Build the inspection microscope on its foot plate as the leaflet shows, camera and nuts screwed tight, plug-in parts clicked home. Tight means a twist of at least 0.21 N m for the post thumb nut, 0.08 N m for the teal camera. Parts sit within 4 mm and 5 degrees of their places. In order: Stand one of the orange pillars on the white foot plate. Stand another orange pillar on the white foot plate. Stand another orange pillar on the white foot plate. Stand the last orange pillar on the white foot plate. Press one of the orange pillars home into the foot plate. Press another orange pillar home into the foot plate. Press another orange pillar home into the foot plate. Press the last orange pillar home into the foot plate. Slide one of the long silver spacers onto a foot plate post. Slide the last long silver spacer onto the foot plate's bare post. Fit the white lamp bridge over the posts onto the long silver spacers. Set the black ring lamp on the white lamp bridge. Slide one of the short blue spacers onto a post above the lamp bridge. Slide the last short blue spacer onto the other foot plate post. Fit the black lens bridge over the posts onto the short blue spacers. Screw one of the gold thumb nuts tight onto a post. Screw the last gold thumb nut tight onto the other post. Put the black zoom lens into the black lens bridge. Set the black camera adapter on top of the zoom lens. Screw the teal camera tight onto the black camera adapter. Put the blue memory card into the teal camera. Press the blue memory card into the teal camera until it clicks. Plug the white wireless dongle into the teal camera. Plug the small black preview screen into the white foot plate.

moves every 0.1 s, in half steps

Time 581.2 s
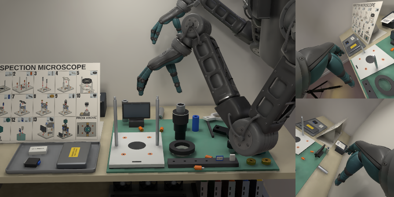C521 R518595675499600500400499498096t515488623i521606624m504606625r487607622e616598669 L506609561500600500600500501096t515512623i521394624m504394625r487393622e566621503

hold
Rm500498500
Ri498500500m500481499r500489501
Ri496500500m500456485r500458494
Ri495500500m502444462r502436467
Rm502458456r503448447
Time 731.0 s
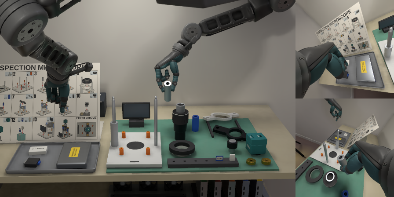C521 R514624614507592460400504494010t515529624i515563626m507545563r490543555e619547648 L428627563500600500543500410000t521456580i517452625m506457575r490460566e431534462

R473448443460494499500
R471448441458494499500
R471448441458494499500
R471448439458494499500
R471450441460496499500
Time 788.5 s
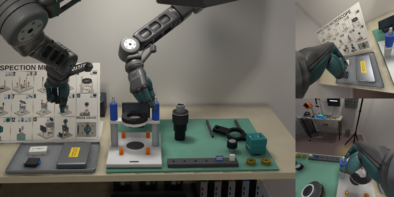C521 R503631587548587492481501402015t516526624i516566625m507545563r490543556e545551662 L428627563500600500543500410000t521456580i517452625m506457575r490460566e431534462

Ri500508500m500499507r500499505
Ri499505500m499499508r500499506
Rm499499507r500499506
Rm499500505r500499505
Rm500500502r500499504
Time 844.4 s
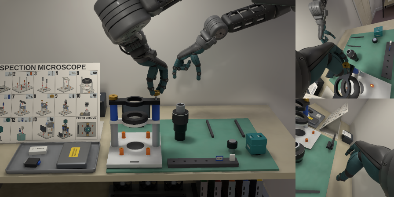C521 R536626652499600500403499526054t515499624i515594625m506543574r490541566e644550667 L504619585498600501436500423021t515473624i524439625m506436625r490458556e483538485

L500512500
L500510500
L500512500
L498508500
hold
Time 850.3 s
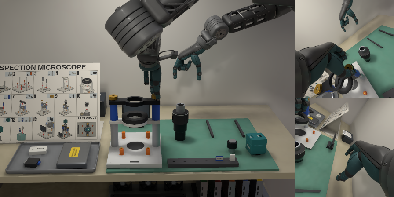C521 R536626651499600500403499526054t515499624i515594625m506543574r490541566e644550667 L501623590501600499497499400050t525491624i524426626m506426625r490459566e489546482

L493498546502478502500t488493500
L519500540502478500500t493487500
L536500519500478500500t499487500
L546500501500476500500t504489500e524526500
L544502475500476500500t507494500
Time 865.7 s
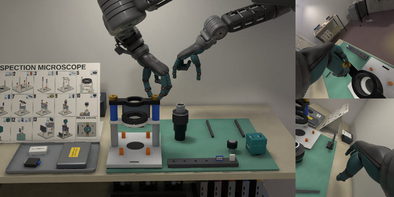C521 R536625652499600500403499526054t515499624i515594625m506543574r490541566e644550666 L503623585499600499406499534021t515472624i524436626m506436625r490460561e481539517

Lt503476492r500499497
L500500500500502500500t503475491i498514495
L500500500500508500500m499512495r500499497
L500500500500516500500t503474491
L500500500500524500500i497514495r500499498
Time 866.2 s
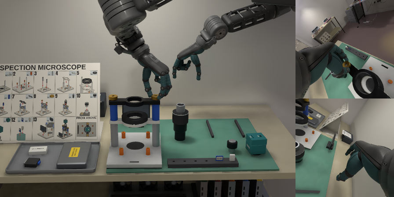C521 R536625652499600500403499526054t515499624i515594625m506543574r490541566e644550666 L503623586499600499409499541020t516472624i525437625m505437625r490459557e481539519

L500500500500528500500t503473490i497514495m500513494
L500500500500532500500t502472489i497515495r500499499
L498500500500534500500t500470488i497517494m500513494r500499499
L498500498500534500500
L498500498500532500500t497471488
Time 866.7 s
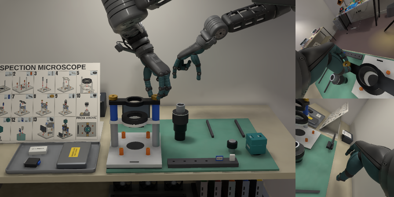C521 R536625652499600500403499526054t515499624i515594625m506543574r490541566e644550666 L503623586499600499422500562019t520471624i524436625m505438625r490457556e482539524

L500500500500492500500t496471488
hold
Lt493471489
L500500500
hold
L500500500500502500500
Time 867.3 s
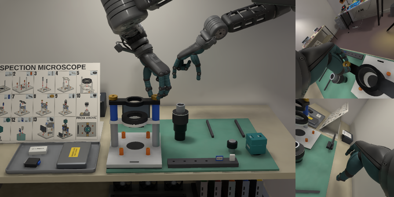C521 R536625652499600500403499526054t515499624i515594625m506543574r490541566e644550666 L503623586499600499419500559019t519471624i524436625m504438625r490457556e482540524

L500500498500508500500t494471488m501513494
L500500498500512500500
L500500498500518500500
L500500500500520500500
L500500500500518500500t492471488
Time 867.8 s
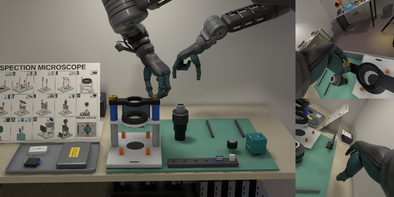C521 R535625652499600500403499526054t515499624i515594625m506543574r490541566e644550666 L503623586499600499426500567019t519471624i524437625m505437625r490457556e483539525

L500500500500514500500
hold
Lt490471488i498516494
hold
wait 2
L502500502500508500500t489471488i498515495
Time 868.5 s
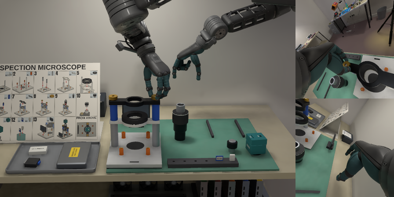C521 R535626652499600500403499526054t515499624i515594625m506543574r490541566e644550666 L503623585499600499430500571019t519471624i524437625m505437625r490457556e483539526

L502500502500516500500
L502500502500518500500
L502500502500516500500t488471488
hold
hold
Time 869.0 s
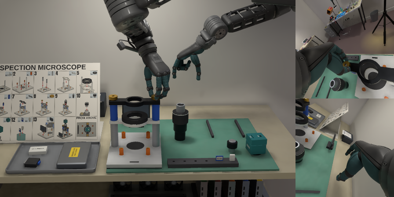C521 R535625652499600500403499526054t515499624i515594625m506543574r490541566e644550666 L503623585499600499437500578019t519471624i524437625m505437625r490457556e483539528

Lt495479493i498511497m500510496
Lt496492498i499504499m500504499
Lt500501500i500499500m500499500
Lt499503500i500497500m500497500
Lt499505500i500495500m500495500
Lt496516499i500483499m501482499r500502504
Lt496527499i499472499m501473500r500501505
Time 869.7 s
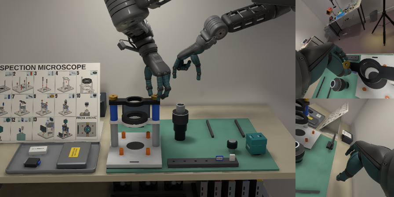C521 R536626652499600500403499526054t515499624i515594625m506543574r490541566e644550666 L503623586499600499438500578042t518482624i524425626m505425625r490458557e483539528

Lt497523500m501477500r500501505
Lt498513500i499487500r500501506
Li500497500r500501505
Lr500501504
hold
L500498500
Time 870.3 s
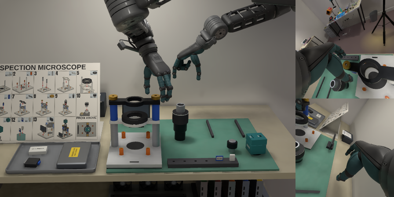C521 R536625652499600500403499526054t515499624i515594625m506543574r490541566e644550666 L503623586499600499438500578078t515500624i524407625m506407625r490460565e483539528

Lr500500501
L500494500
L500476500
L502456502e486476492
L508454508500490500500
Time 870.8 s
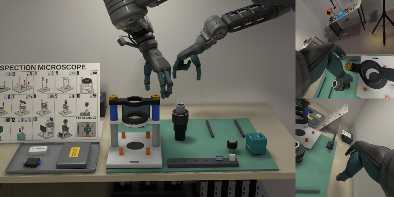C521 R536626652499600500403499526054t515499624i515594625m506543574r490541566e644550666 L503618586499600500438500578078t515500624i524407625m506407625r490460566e482537528

L516466516500480500500
L526492523500470500500
L531514527500464500500
L533528531500460500500
L533528529500460500500
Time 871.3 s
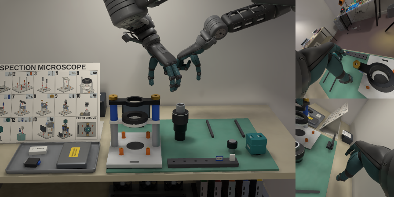C521 R536625652499600500403499526054t515499624i515594625m506543574r490541566e644550667 L510617592499600499420500559078t515500624i524407625m506407625r490460566e483539528

L533526529502460500500
L533528529502460500500
L533528531500460500500
L535526531500462500500e512516504
L533526529502462500500
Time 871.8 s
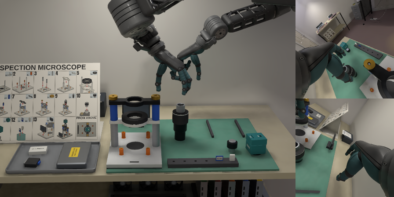C521 R536625652499600500403499526054t515499624i515594625m506543574r490541566e644550666 L518624600499600499404499528078t515500624i524407625m506407625r490460566e487544529

L533528529502460500500
L531532527500462498500
L529538525500468500500
L518540516502480500500
L508538506502490500500
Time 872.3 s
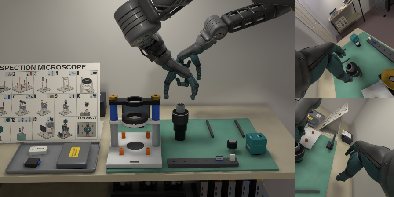C521 R536625652499600500403499526054t515499624i515594625m506543574r490541566e644550666 L525632606499600499400499499078t515500624i524407625m506407625r490460566e491550529

L500526500
L498512500
hold
hold
L500500500
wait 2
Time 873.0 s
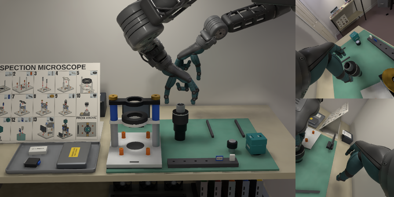C521 R536625652499600500403499526054t515499624i515594625m506543574r490541566e644550666 L525636606499600499400499498078t515500624i524407625m506407625r490460566e492552529

L500516500
L502530502
L502540500
L502538502
L500534500
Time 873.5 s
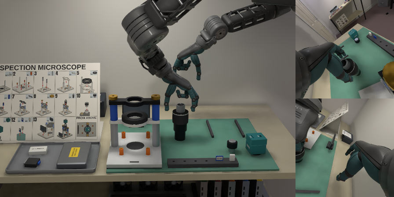C521 R535625652499600500403499526054t515499624i515594625m506543574r490541566e644550666 L525644606499600499400499498078t515500624i524407625m506407625r490460566e496554531

L500526500e508504512
L500514500
hold
hold
hold
Lt500494500i500506500m500505500
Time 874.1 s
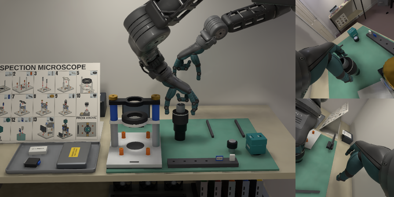C521 R536626652499600500403499526054t515499624i515594625m506543574r490541566e644550666 L525646606499600499400499498078t515500624i524407625m506407625r490460566e497555533

hold
Li500506500m500505500
Lt500495500i500506500m500505500
Lt500495500i500506500m501505500
Lt500495500i500505500m501505500
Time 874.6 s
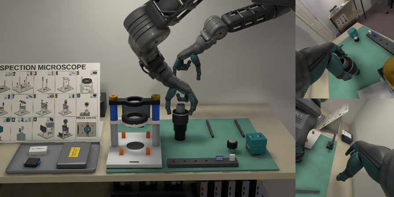C521 R536625652499600500403499526054t515499624i515594625m506543574r490541566e644550666 L525646606499600499400499498060t515491624i524417625m506416625r490460566e497555533

Lt500495500i500505500m500505500
Lt500495500i500501500m500505500
Lt500496500m500505500
Lt500499500i500501500m500501500
Lt500492500i500505500m500504499r500500499
Lt501484498i499509499m500507498r500500497
Lt501479497i499510499m500510498
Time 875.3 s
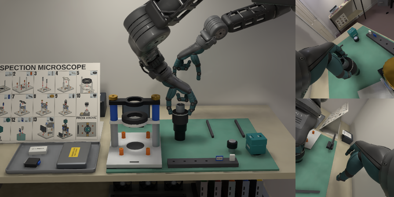C521 R536626652499600500403499526054t515499624i515594625m506543574r490541566e644550666 L525646606499600499400499498052t515487624i524420625m506420625r490460564e497555533

Lr500500497
Lt501479497i499512499m499511498r500500497
hold
L500490500r500500497
L498472500r500500497
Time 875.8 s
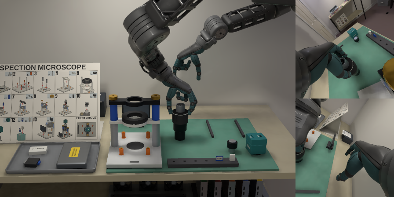C521 R536626652499600500403499526054t515499624i515594625m506543574r490541566e644550666 L525645606499600499400499498051t515487625i524421626m506420625r490460560e496555532

L492446504
L480426506500498500500i499511499m500510498r500499497
L472410509500496500500
L466402509498494500500
L464398511500494500500r500499499e464456487
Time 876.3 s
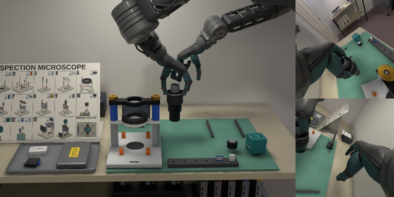C521 R536625652499600500403499526054t515499624i515594625m506543574r490541566e644550666 L520625608499600499400499495051t515487625i524421626m506420625r490459557e489548528

L462398511500494500500e466454489
L462398511500494500500e468456491
L462400511e474460493
L458404507500496498500e476460490
L448410499500494498500e476458486
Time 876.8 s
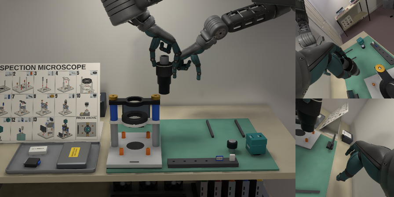C521 R536625652499600500403499526054t515499624i515594625m506543574r490541566e644550666 L510600610500600500400500490051t515487625i524421626m506420625r490458556e481537525

L432430483498494500500
L419458466498494500500
L417484448500494500500
L425496429500494500500
L440500419500494500500
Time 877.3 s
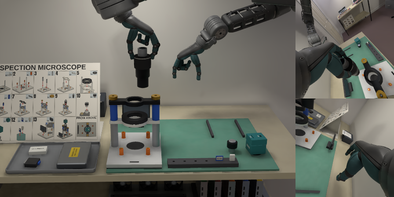C521 R536625652499600500403499526054t515499624i515594625m506543574r490541566e644550666 L490592598500600499401500485051t515487625i524421626m506420625r490458556e477531514

L456500415e492482418
L471506431500496500500
L483516458
L494522482
hold
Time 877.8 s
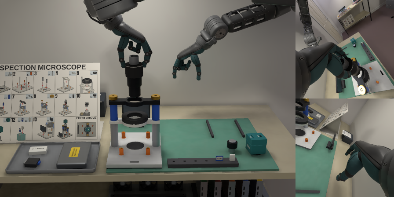C521 R536626652499600500403499526054t515499624i515594625m506543574r490541566e644550667 L485595586500600500402500482051t515487625i524421626m506420625r490458556e476529500

hold
hold
L500500500
L500500500
hold
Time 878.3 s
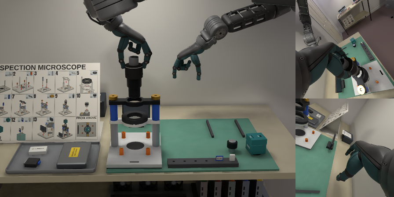C521 R536626652499600500403499526054t515499624i515594625m506543574r490541566e644550667 L485596585500600499402500482051t515487625i524421626m506420625r490458556e476530500

hold
hold
L500500500
L500504500498502500500
L500508500
L500510500
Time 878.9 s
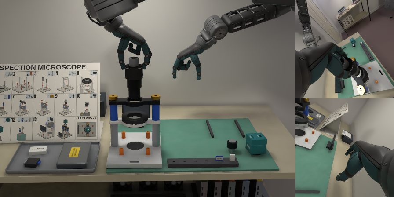C521 R536626652499600500403499526054t515499624i515594625m506543574r490541566e644550667 L485597585500600499401500483051t515487625i524421626m506420625r490458556e476530501

L500510500
L500510500
L498510500
L498510500
L500510500
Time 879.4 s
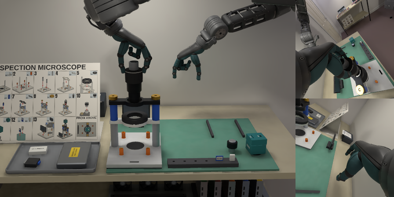C521 R536626652499600500403499526054t515499624i515594625m506543574r490541566e644550667 L485600585500600498401500483051t515487625i524421626m506420625r490458556e477531502

L500510500
L500510500
L500510500
L500510500
L500510500
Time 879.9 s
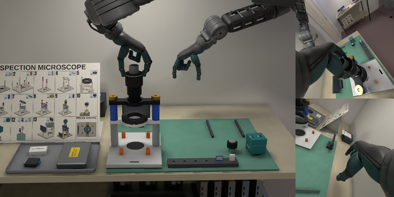C521 R536625652499600500403499526054t515499624i515594625m506543574r490541566e644550667 L485603585500600498401499483051t515487625i524421626m506420625r490458556e477533502

L500510500
L500510500
L498510500
L498508500
L500508502
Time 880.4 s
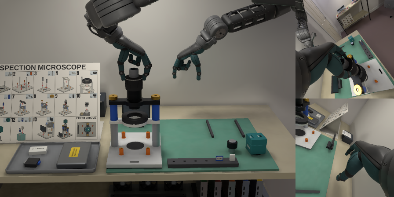C521 R536626652499600500403499526054t515499624i515594625m506543574r490541566e644550667 L485606585500600498401499483051t515487625i524421626m506420625r490458556e478534503

L500510500
L500510500
L498510500
L500510500
L500512500
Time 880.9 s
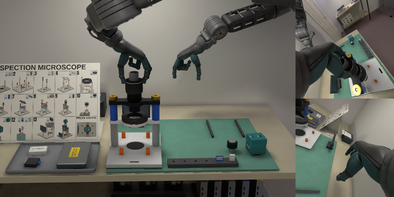C521 R536625652499600500403499526054t515499624i515594625m506543574r490541566e644550667 L485609585500600498401499483051t515487625i524421626m506420625r490458556e478535503

L500510500
L500510500
L500510500
L500510500
L498510500
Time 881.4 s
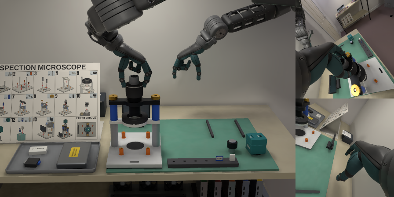C521 R536626652499600500403499526054t515499624i515594625m506543574r490541566e644550667 L485613585500600498401499483051t515487625i524421626m506420625r490458556e479536504

L498510500e500500504
L500510500e498496504
L500508500
L500510500
L500510500
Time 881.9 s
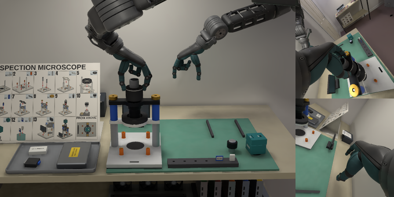C521 R536626652499600500403499526054t515499624i515594625m506543574r490541566e644550666 L485616585500600498401499483051t515487625i524421626m506420625r490458556e479537505

hold
hold
L500498500
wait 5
L500500500t502486498i499507499m500507499r500499500
Lt500497500i500502500m500502500r500499500
Lt500502500i500498500m500498500r500501500
Lt500504500i500496500m500496500r500501500
Lt500506500i500493500m500493500r500501501
Lt500508500i500492500m500492500r500501505
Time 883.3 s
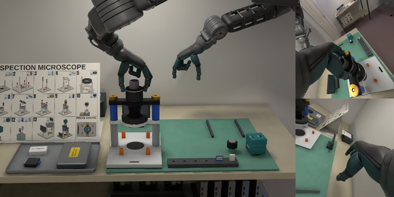C521 R535626652499600500403499526054t515499624i515594625m506543574r490541566e644550666 L485616585500600498401499483057t515490625i524418626m506417626r490458556e479537505

Lt500505500m500495500
Li500498500r500501506
Lr500501505
Lr500501504
Lr500500503
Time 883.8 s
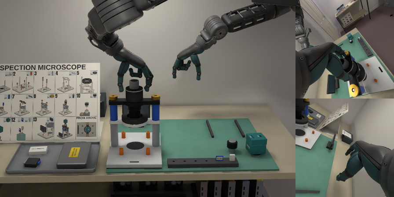C521 R536626652499600500403499526054t515499624i515594625m506543574r490541566e644550666 L485616585500600498401499483069t515496625i524411626m506411626r490460564e479537505

hold
L500492500
L500470500
L498450500
L498446500
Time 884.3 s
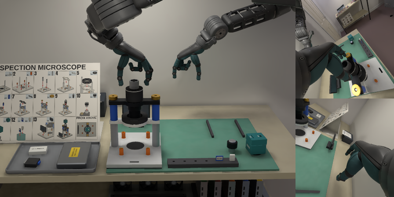C521 R536625652499600500403499526054t515499624i515594625m506543574r490541566e644550666 L485611585499600499401499483069t515496625i524411626m506411626r490460566e478535504

L500456500
L502476500
hold
L500500500
hold
L506498500500498500500t500496500i500503500m500505500
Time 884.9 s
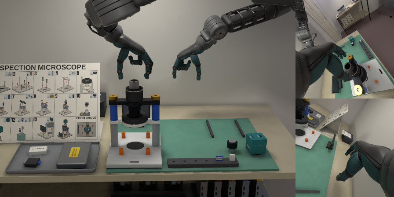C521 R536626652499600500403499526054t515499624i515594625m506543574r490541566e644550666 L485605585500600498401499483069t515496625i524411626m506411626r490460566e478533503

L528492499500492500500
L554484497500486500500t500496500m500505500
L580478494500482500500t500496500i500503500m500504500
L594476494500478500500t500496500i500503500e501490462
L602478492500476500500t500496500i500503500
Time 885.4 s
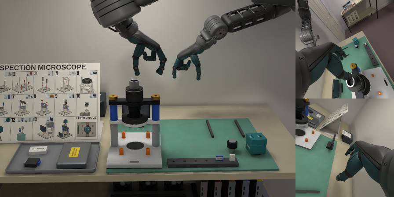C521 R536625652499600500403499526054t515499624i515594625m506543574r490541566e644550667 L500601585499600498404499471058t515490625i524416626m506418626r490460566e478532496

L604480494500476500500t501500500i500499500
L608486492500476498500t501494500i500502500m500504499r500500499
L608492494502476498500t500499500i500499500m500501500r500501500
L608500492502476498500t500492499i500504499m500504499r500500499
L606510494500476500500t500502500i500502500m500498500r500500501
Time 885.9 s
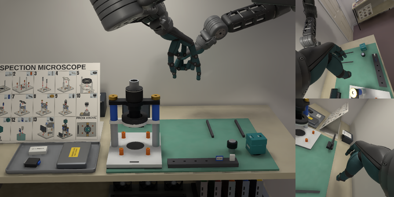C521 R535626652499600500403499526054t515499624i515594625m506543574r490541566e644550667 L527598583500600499413499451051t515485624i524417626m506421625r490460566e480534490

L604526494500474500500t500502500i500502500
L596544494500472498500
L582562494500472498500
L570578497502472500500
L558590497502474500500
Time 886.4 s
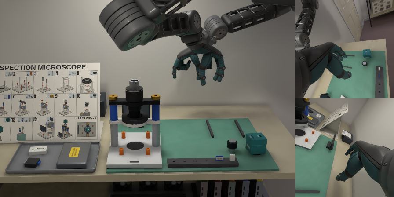C521 R535625652499600500403499526054t515499624i515594625m506543574r490541566e644550666 L550611582501600499426500433053t515487624i524419626m506419625r490460566e486546491

L552594495500476500500
L548596497500476500500
L548596497500476502500
L548598495502476502500
L544596497502478500500
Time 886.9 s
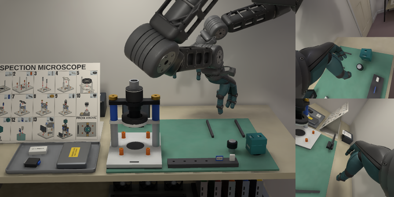C521 R536625652499600500403499526054t515499624i515594625m506543574r490541566e644550666 L563635580500600499442499419053t515487624i524419626m506419625r490460566e501561489

L540592497502480500500
L530582499500484500500
L518562498500490502500
L504542500
L498520500
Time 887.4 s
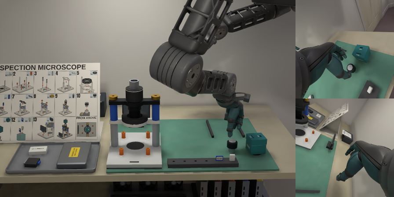C521 R536625652499600500403499526054t515499624i515594625m506543574r490541566e644550666 L570654579500600499451499413053t515487624i524419626m506419625r490460566e514570489

L498508500
hold
hold
hold
L500516502
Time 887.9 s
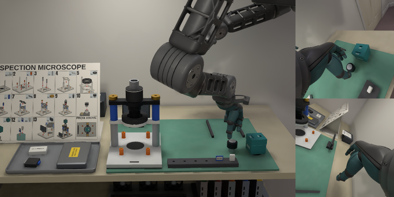C521 R535625652499600500403499526054t515499624i515594625m506543574r490541566e644550666 L570655579500600499451499413053t515487624i524419626m506419625r490460566e514570489

L500530502
L502538502
L500538500
L500534500
L500528498
